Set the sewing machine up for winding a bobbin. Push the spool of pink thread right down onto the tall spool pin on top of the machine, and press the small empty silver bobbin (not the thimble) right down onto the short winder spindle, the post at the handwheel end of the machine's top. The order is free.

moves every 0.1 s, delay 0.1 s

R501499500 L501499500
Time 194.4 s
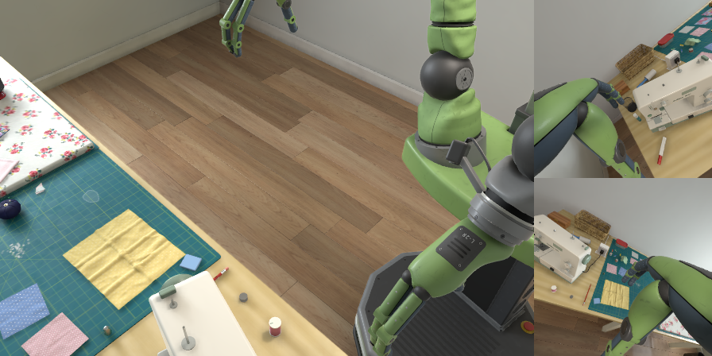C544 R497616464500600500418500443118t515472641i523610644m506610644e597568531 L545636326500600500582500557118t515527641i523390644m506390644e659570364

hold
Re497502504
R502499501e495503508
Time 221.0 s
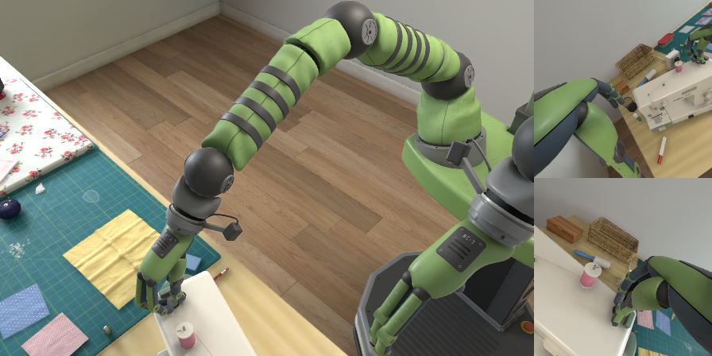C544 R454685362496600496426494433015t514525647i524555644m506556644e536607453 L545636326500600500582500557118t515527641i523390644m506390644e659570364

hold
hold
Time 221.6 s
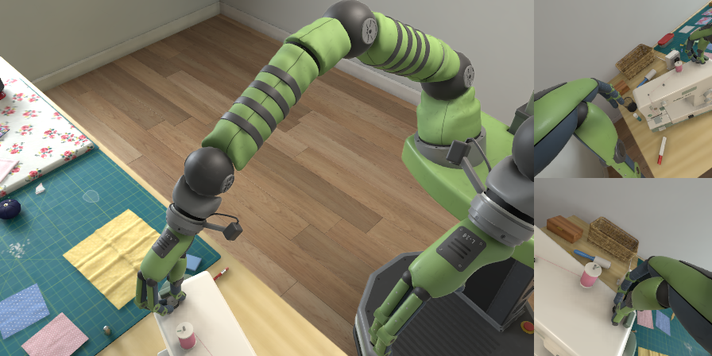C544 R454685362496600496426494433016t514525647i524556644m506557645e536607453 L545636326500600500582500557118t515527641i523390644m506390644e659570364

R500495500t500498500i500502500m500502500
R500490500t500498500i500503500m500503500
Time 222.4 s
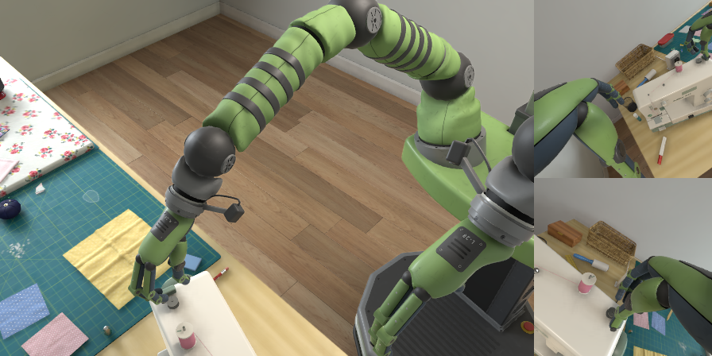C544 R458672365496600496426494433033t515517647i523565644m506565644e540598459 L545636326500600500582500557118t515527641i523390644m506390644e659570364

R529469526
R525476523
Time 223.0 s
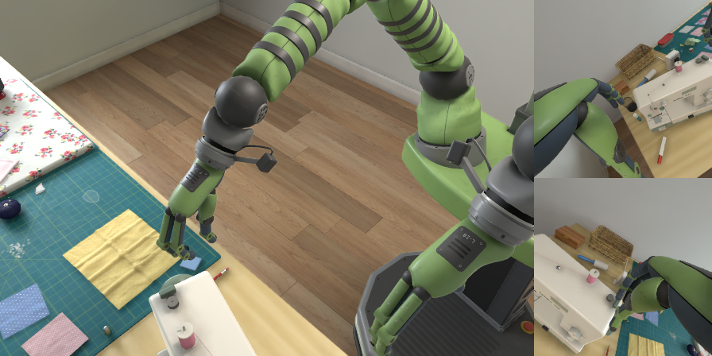C544 R469660375495600496426494433033t515517647i523565644m506566644e548586469 L545636326500600500582500557118t515527641i523390644m506390644e659570364

hold
hold
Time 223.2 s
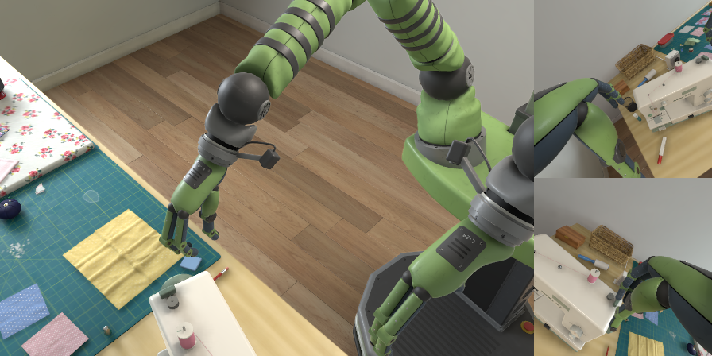C544 R469660375496600496426494433033t515517647i523565644m506566644e548586469 L545636326500600500582500557118t515527641i523390644m506390644e659570364

hold
hold
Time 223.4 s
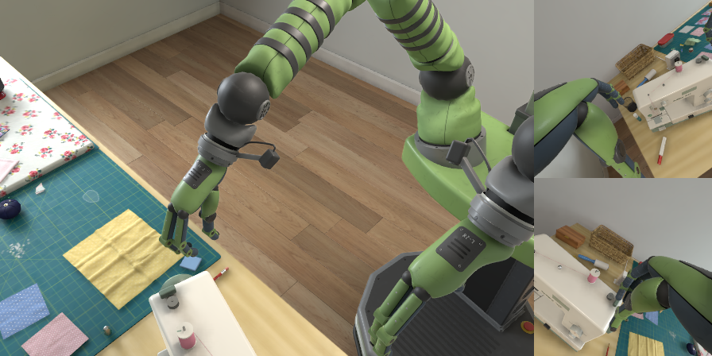C544 R469660375496600496426494433033t515517647i523565644m506566644e548586469 L545636326500600500582500557118t515527641i523390644m506390644e659570364

hold
R501499501
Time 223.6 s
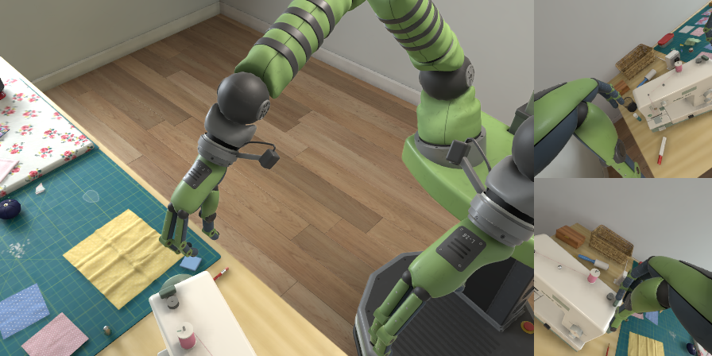C544 R469660375496600496426494433033t515517647i523565644m506566644e548586469 L545636326500600500582500557118t515527641i523390644m506390644e659570364

hold
hold
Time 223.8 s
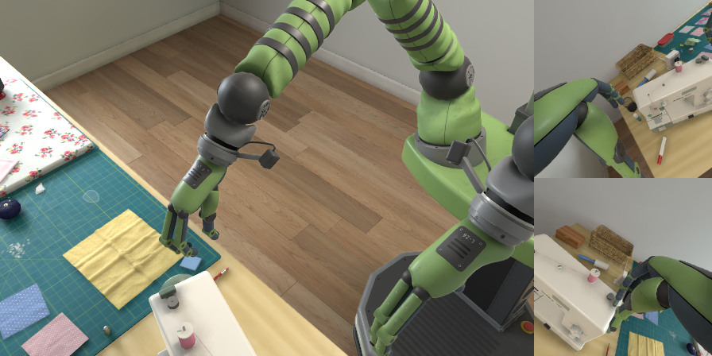C544 R469660375496600496426494433033t515517647i523565644m506566644e548586469 L545636326500600500582500557118t515527641i523390644m506390644e659570364

done
